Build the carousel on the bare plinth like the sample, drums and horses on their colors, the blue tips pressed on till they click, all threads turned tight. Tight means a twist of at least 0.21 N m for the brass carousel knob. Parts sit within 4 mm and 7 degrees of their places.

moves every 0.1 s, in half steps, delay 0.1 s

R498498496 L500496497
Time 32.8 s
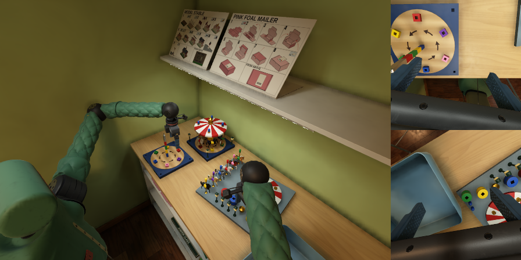C535 R541674355500600500462500593110e525637231 L461685481500600500538500407110e340649513

L509488489500500497500
L525474479495500493500
L543456465493502489500
L557442454493502487500
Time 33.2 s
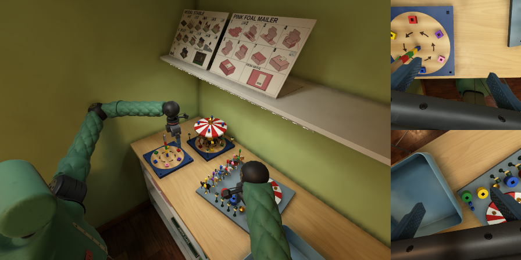C535 R541674355500600500462500593110e525637231 L465682479503600497538496407110e342648513

L561432446493504487500
L559424442494508488500e563454491
R498496499 L555422444496510489500e563450488
L548422446497512490500e562452486
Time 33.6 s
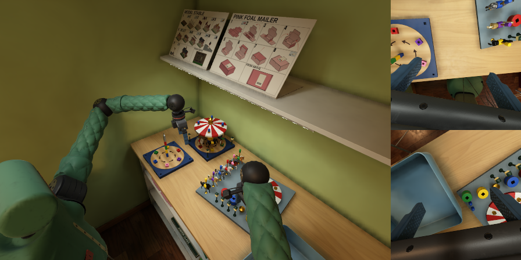C535 R541675355500600500462500593110e525637231 L478668468512599493533489406110e353640512

L542422447501514493500
L537420447503514492500
L536416445505516494500
L533414445505518494500e564446474
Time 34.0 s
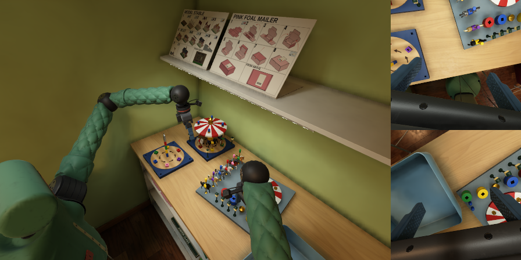C535 R541674355500600500462500593110e525637231 L488651457517598492522488403110e364630509

L535414446502516494500e560448473
L535412449498512493500e558456472
L542414457491508493500e558466475
L549412467482506491500e556476478
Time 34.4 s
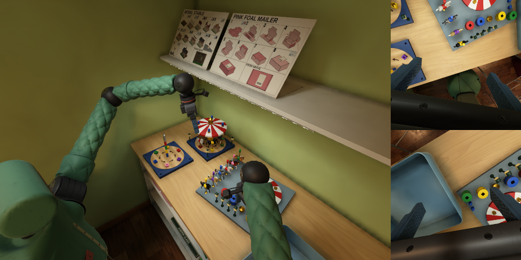C535 R541675355500600500462500593110e525637231 L496633446520597490511488401110e375618503

L559414465480506489500e561476474
L562424454485508490500e570474469
L560436438495510493500e579468461
L552452424502514497500e582464455
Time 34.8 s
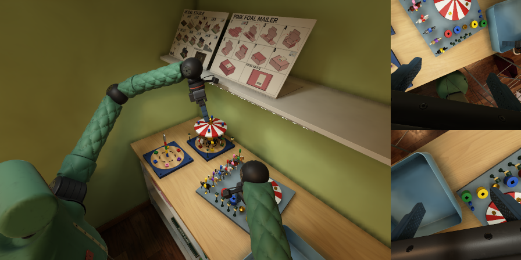C535 R541674355500600500462500593110e525637231 L509616438525594477505475403110e386612498

L546462414510516497500e581462449
L541468410512518497500e579462445
L538470410512518497500e579464442
L536466409511518499500e580466438
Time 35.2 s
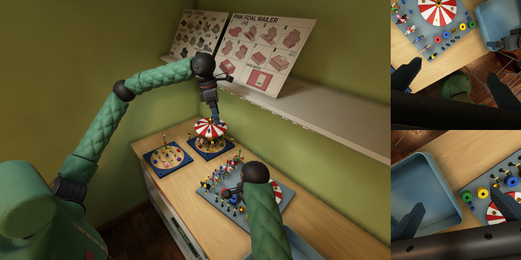C535 R541674355500600500462500593110e525637231 L520607417523595481490483402110e404601484

L534462412510518497500e575470437
L531456415505518497500e568474437
L531446415502518494500e567474435
L529440418499518494500e564478436
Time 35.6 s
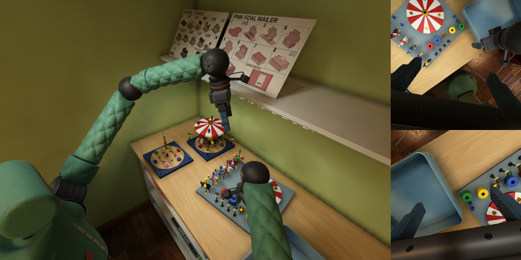C535 R542675355500600500462500593110e525637231 L527600401523596483478488403110e414594474

L526436421497518495500e562480434
L527430424494518495500e559484435
L520438439494516495500
L514450457494512495500
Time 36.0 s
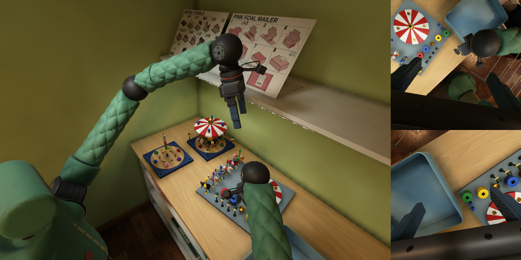C535 R542674355500600500462500593110e525636231 L535584382523594477463486408110e426587458

L505470478495506496500
L499484494
hold
hold
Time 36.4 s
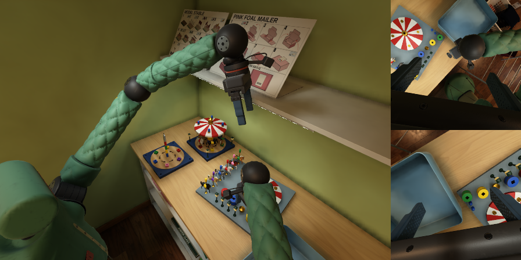C535 R541674355500600500462500593110e525637231 L536581379524594474461485409110e428587455

hold
L496498499
hold
L492496501
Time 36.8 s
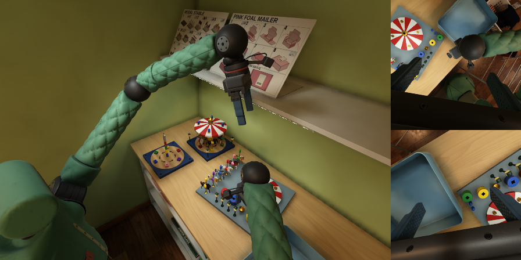C535 R542674355500600500462500593110e525637231 L536581379524594474461485409110e428587455

hold
L493496502
L496496502
hold
hold
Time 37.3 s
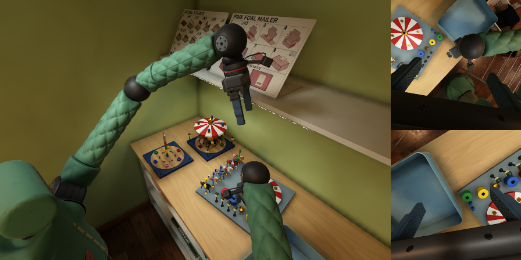C535 R542674355500600500462500593110e525637231 L535580379524594474461485409110e428586456

R497492500 L496492502
R496482502e504492508 L496482502e512492494
R496468502e505478509 L494470501e511476496
R496458502e505468509 L494458501e512468497
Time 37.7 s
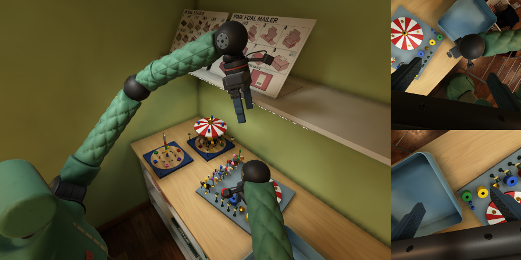C535 R542672355500600500462500593110e525635231 L536578379524594474461485409110e428585455

R497450500e505464509 L493448502e515464494
R497442500e504460511 L496442502e516464490
R497446500e504462511 L497448500e516464490
R496456502e505466509 L497456500e515468494
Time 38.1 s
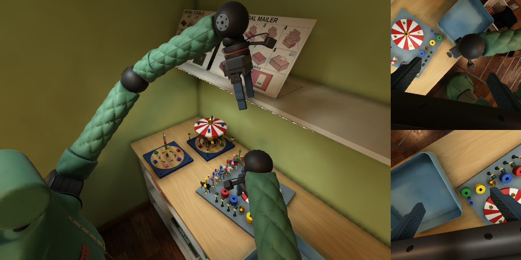C535 R541660355500600500462500593110e525624231 L535566379524594474461485409110e428573455

R496458502e505466509 L498456503e515468497
R496456502e505464509 L498456503e515468497
R497454500e505462509 L496454502e514466496
R497454500e505466509 L494456501e514466496
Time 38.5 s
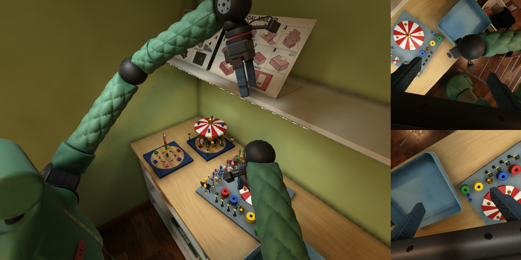C535 R542651355500600500462500593110e525614231 L535557379524594474461485409110e428564455

R496450502e504462511 L494452501e515464494
R496452502e504462511 L494454501e515466494
R496456502e504466511 L496456502e515468494
R497460500e505470509 L496460502e515470497
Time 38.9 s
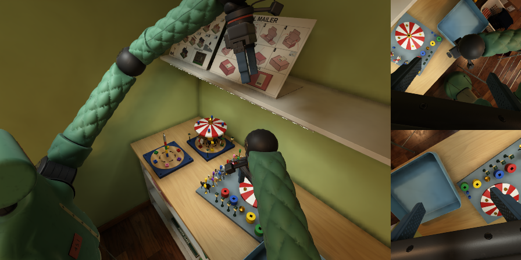C535 R541642355500600500462500593110e525605231 L535548379524594474461485409110e428555455

R499456502e505466509 L496456502e515468497
R496454502e504464511 L496454502e515466494
R496456502e504466511 L496456502e515468494
R496462502e505468509 L494462501e515470497
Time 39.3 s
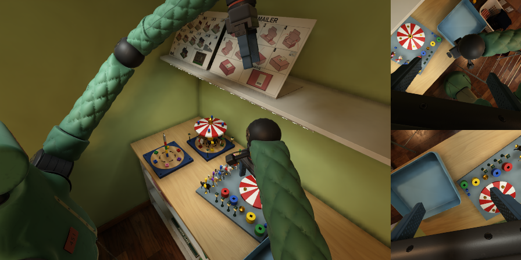C535 R541634355500600500462500593110e525598231 L535540379524594474461485409110e428548455

R497472500e505474509 L496472502e514476501
R496486502 Le516492500
L496496502
hold
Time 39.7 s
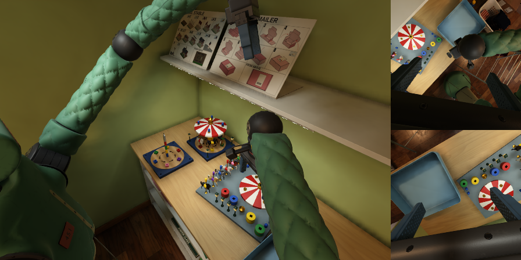C535 R541629355500600500462500593110e525591231 L535536379524594474461485409110e428541456

R497496500 L496494502
hold
hold
B501502505
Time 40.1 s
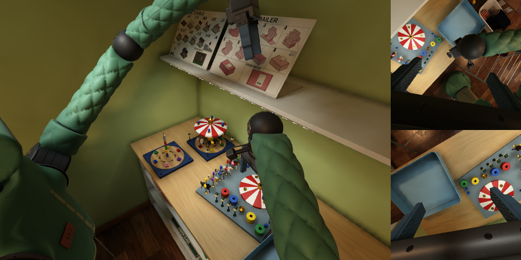C535 R542630355500600500462500593110e525592231 L535536379524594474461485409110e428541456

B503506517
B505511532
B507517545
B510522557
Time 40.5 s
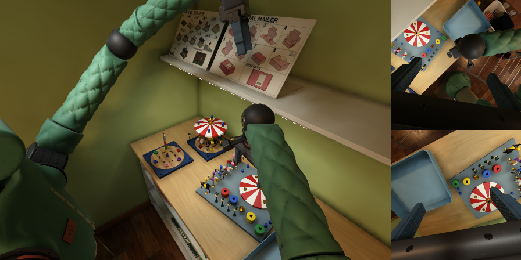C535 R539629370500600500456499590110e530591243 L531535393526594477467486407110e420541462

B511524564
B511526571
B511526571
B511525568
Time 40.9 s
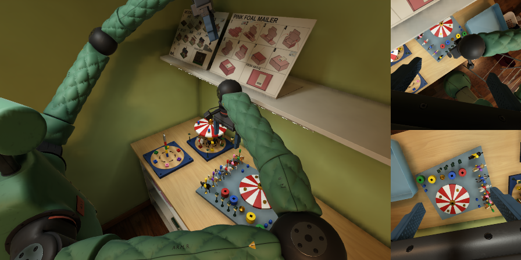C535 R521630424500600499437500578110e542591300 L508536446531594482489485402110e382541487

B509523561
B508520554
B507515541
B504509525
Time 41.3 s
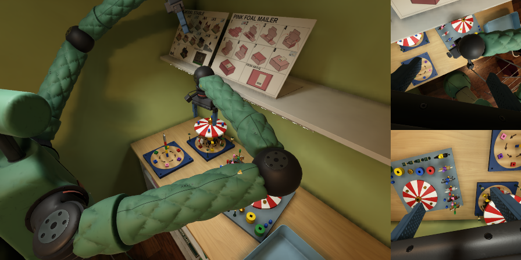C535 R504629454500600500426500568110e543591331 L487535473533593487503485401110e360541495

hold
hold
hold
hold
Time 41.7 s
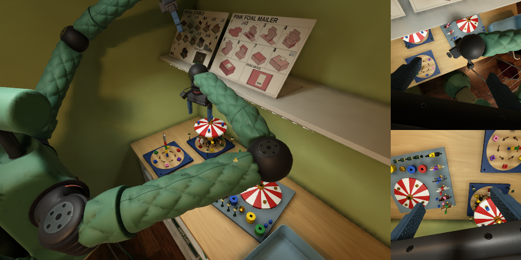C535 R500629459500600500424500565110e542592341 L484535478533594488506485401110e353541497

hold
hold
hold
hold
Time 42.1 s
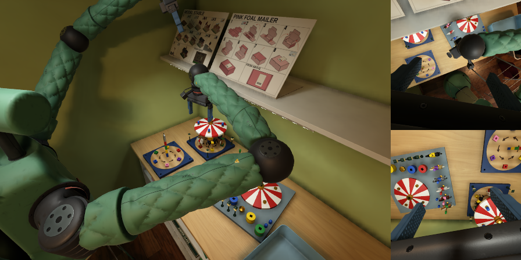C535 R500630460500600500424500565110e542592342 L483536479533594488506485401110e353541498

hold
hold
R499492489499502502460 L497498498
R501494480496506502460
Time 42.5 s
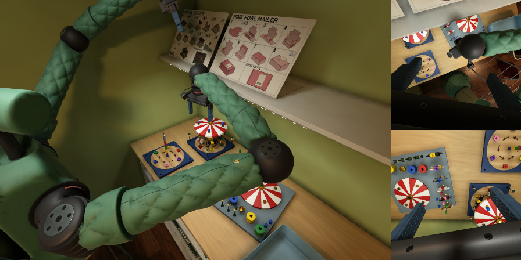C535 R500629459500600500424500566110e542592341 L484535478533594488506485401110e353541498

R504524462492514507460
R508558448488522511471
R513578436486526514500
R515578436488526516500e516548451
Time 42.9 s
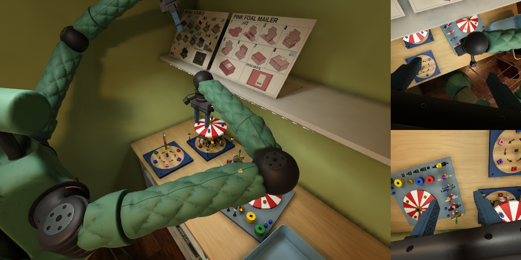C535 R502638450493600493433500575058e544596335 L484536478533594488506485401110e353541498

R516578438489526517500e513548452
R516578441489526517500e510550455 L494496498
R518582442488526518500e509552453
R519578446489526517500
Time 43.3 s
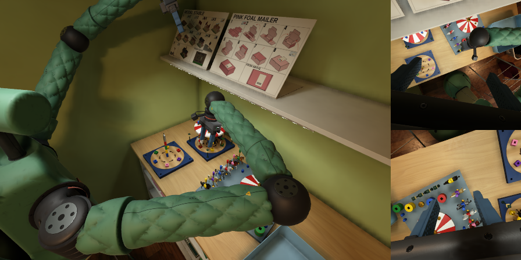C535 R507658435476596487451500587058e548608319 L484535478533594488506485401110e353541498

R524580450491526518500
R527580453492526519500
R532580456494528518500
R537582460494528518500e499548456
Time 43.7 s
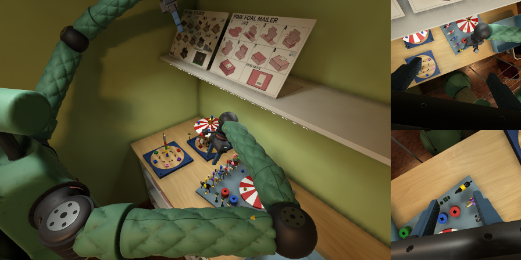C535 R513674426463592487467500595058e548616309 L484536478533594488506485401110e353541498

R542580467495526519500e497544465
R545578472497526520500e497542475
R549580477497526520500e497540478
R554576484498526519500
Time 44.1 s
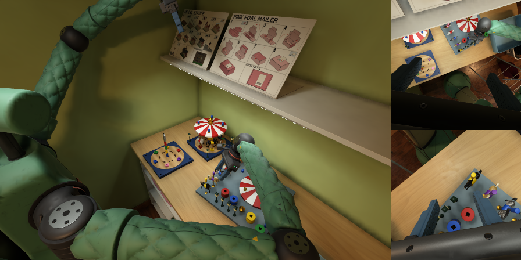C535 R523692419447584493487500599058e547626298 L484536478533594488506485401110e353541498

R555574485499526520500
R554574484502526520500
R547580486501526518500
R537578491502524517500e498538512
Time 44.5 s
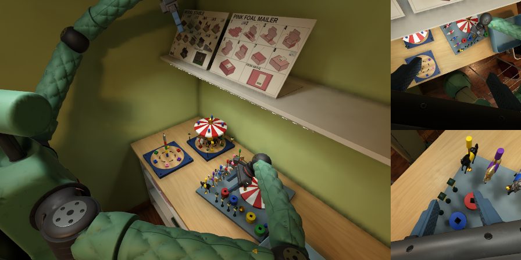C535 R535710416434575505507500600058e546634293 L484536478533594488506485401110e353542498

R521570496503518512500
R507552501502512507500
R500528500
R497504500
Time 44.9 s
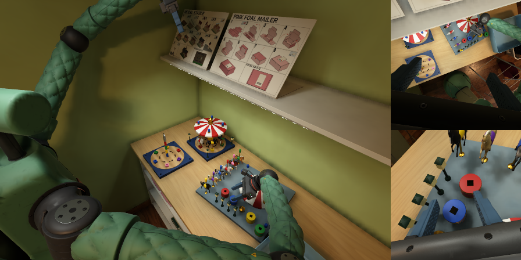C535 R540724415429569514519500598058e546641292 L484536478533594488506485401110e352542498

hold
hold
hold
hold
R497494500
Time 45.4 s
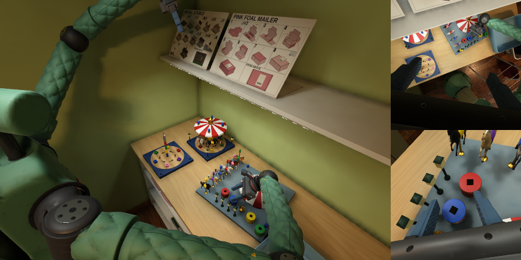C535 R540724415429569514519500598058e546641292 L484535478533594488506485401110e353541498

R494492501
hold
hold
R497498500
R499510494
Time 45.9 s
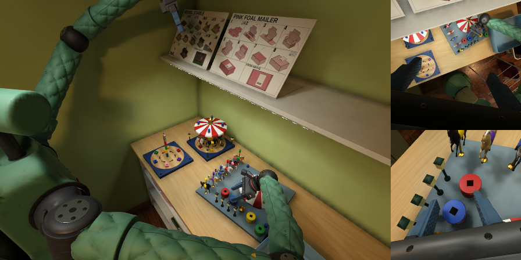C535 R540724415429569514519500598058e546641292 L484536478533594488506485401110e353542498

R500524487
R500534487
R500536490
R498528496
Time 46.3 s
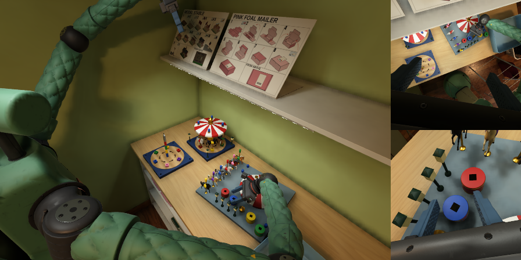C535 R540729413429569514519500598058e545643292 L484535478533594488506485401110e353542498

R497520498
R497508500
hold
hold
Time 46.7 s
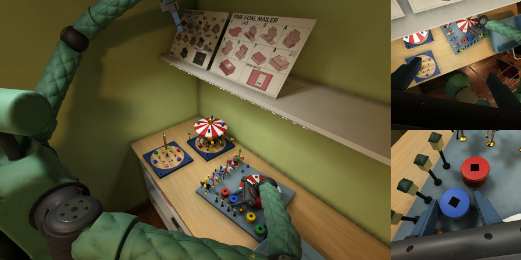C535 R540734413429569514519500598058e545645293 L484536478533594488506485401110e353542498

R498496499498500499460
R498496499498500499460
R497496500500500500460
R496496499500500500460
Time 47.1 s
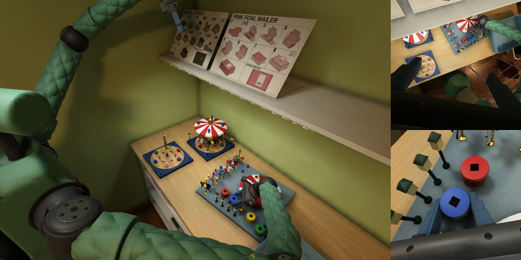C535 R540734413429570513519500598043e545645293 L484535478533594488506485401110e353541498

R496494499500500500490
R497480500500500500490
R495458503500500500490
R486432512e506476512
R474414523
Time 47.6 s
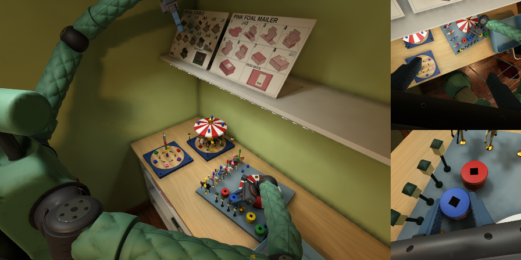C535 R540728413429569513519500598043e545642292 L484536478533594488506485401110e353542498

R459412542
R447422555
R442430561
R439432564e509486553
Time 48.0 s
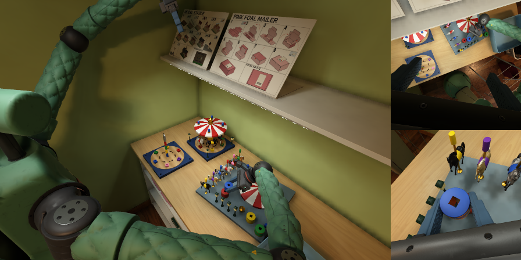C535 R532713421429570513519500598043e546638294 L484535478533594488506485401110e352542498

R436438562e508488557
R431438565e507490562
R431442565500502500500e506490566
R429444567e506488566
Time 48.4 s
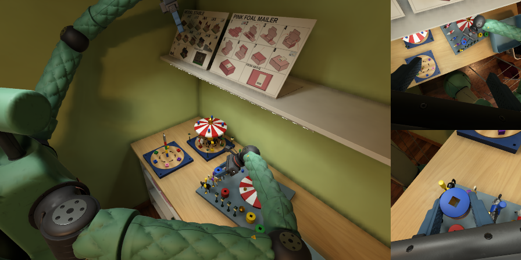C535 R517698437429570513519501598043e548633307 L484535478533594488506485401110e352541498

R427448567e504490575
R425452566e502494578
R424456567501502498500e500492574
R419464566e498496580
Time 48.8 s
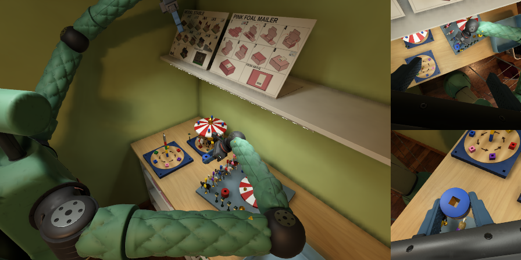C535 R504689450429570513519501598043e549631317 L484535478533594488506485401110e353541498

R417468567e494496587
R415474565e492500588
R414478567502502501500e488502593
R413486564e485500590 Le519508502
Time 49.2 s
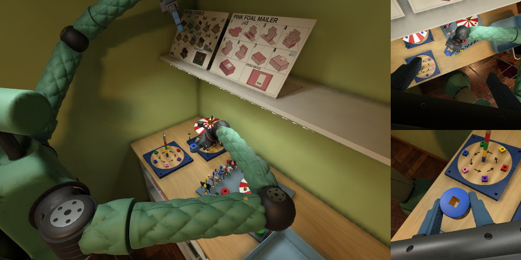C535 R484682466430570514520500598043e547628337 L484535478533594488506485401110e353541498

R412484566e482502593
R415482565e478502595
R414482567500502500500e475496595
R411482567e471494597
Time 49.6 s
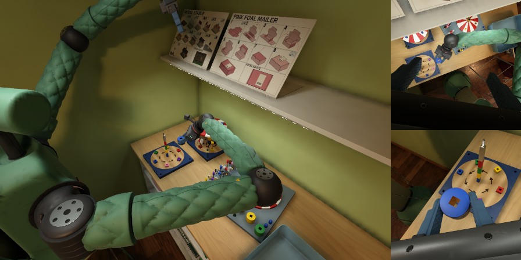C535 R468680479430570515521500598043e545627351 L484536478533594488506485401110e353541498

R415484565e468502595
R414480567e464500594
R415484565e461500591
R422488560
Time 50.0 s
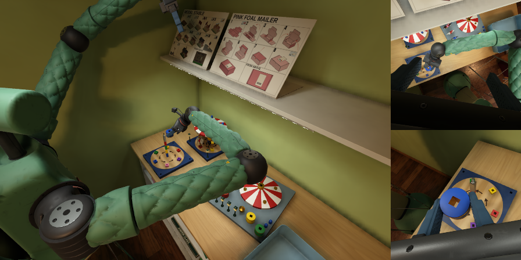C535 R450677493430570515522501598043e538624370 L484535478533594488506485401110e353541498

R449506539
R475522519
R494518501502502501500
hold
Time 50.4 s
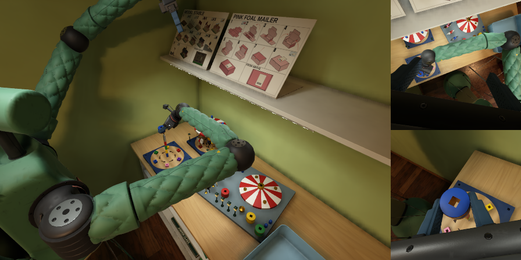C535 R438678503430570515522501598043e532624382 L483536479533594488506485401110e353541498

R501496496
hold
hold
hold
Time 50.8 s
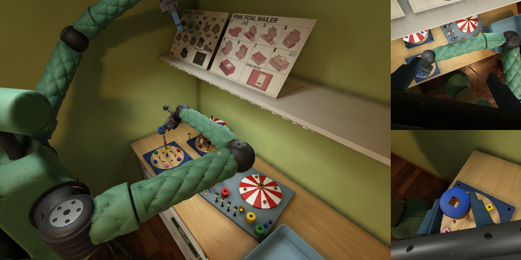C535 R438679503430569516522500597043e532625382 L484535478533594488506485401110e353541498

R500498497
hold
hold
hold
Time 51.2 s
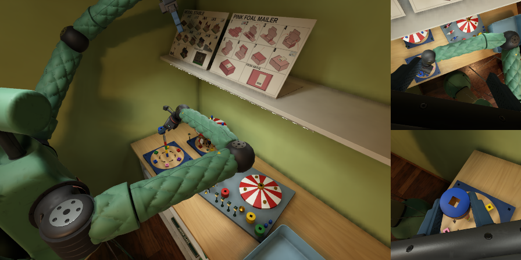C535 R438679503430569516522500597043e532625382 L483536479533594488506485401110e353541498

R505500504
R511500512
R508500509
hold
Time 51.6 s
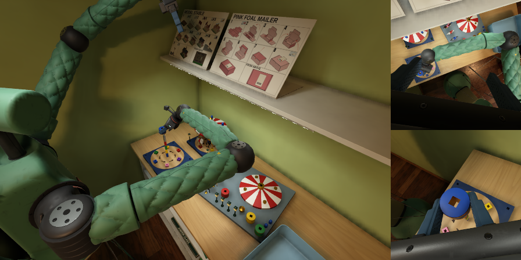C535 R439680504430569516522500598043e532626382 L483535478533594488506485401110e353541498

hold
hold
hold
hold
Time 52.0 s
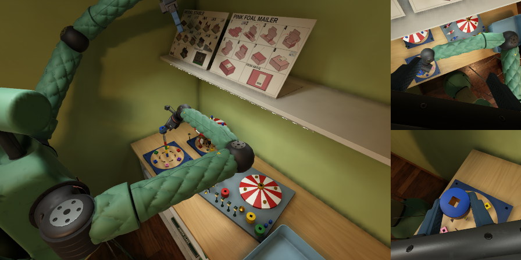C535 R440680505430569516522500597043e532626382 L483535478533594488506485401110e353541498

R498510499
R499522502
R497528500
R498524499
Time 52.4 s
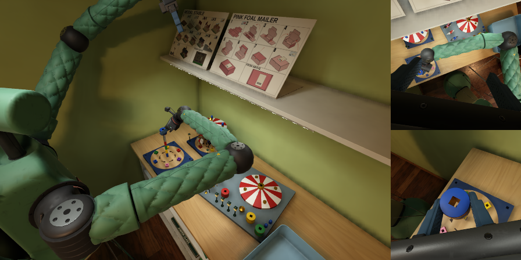C535 R440684505430569516522500598043e532629383 L483536479533594488506485401110e353541498

R500518497
R500518497e493512512
R497534498e492522514
R497554500e491544511
